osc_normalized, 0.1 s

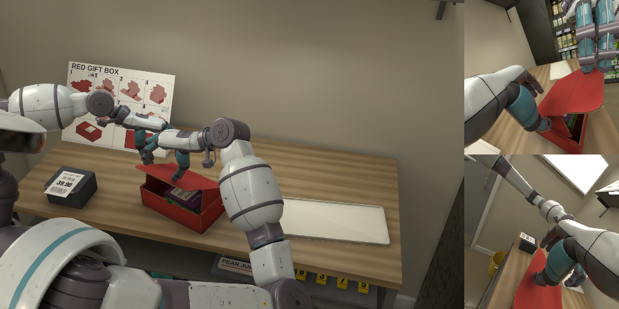R 616 4 218, -5 41 -91, -9 91 42, 69, tips 20 14 153, 30 103 155, 6 103 154. L 733 86 152, -4 -40 -91, -61 74 -30, 70, tips 21 -13 153, 30 -103 154, 6 -103 154. Base. Camera -255 -677 1057, 72 38 -59, 48 -88 2

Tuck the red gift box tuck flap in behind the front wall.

[-0.039, -0.002, -0.064, 0.000, 0.000, 0.000, -0.17, 0.003, 0.003, 0.007, 0.000, 0.000, 0.000, 0.000, 0.000, 0.000, 0.027, -0.048, -0.010, 0.086, 0.013, 0.072, -0.18, 0.000, 0.000, 0.000, 0.000, 0.000, 0.000, 0.000, 0.000, 0.000, 0.000, 0.000, 0.000]
